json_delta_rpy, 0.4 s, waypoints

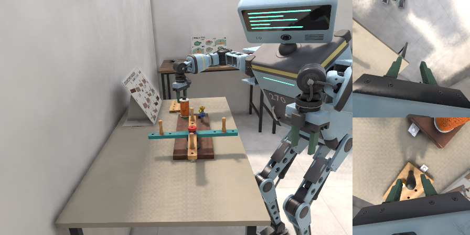R 324 -623 77, 0 0 -100, 94 35 0, 48. L 414 332 211, 0 1 -100, 0 100 1, 48. Base. Camera 1037 789 617, -39 -84 -38, -89 45 -7

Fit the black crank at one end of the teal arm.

{"right": {"position": {"x": 0.7, "y": 0.3, "z": 0.6}, "rotation": {"roll": 0.2, "pitch": 0.1, "yaw": 0.0}, "grip": 0.07}, "left": {"position": {"x": 0.1, "y": 0.0, "z": 0.0}, "rotation": {"roll": -0.4, "pitch": -0.1, "yaw": 0.7}}, "base": {"forward": 0.0, "left": -0.1, "turn_left": 0.0}}
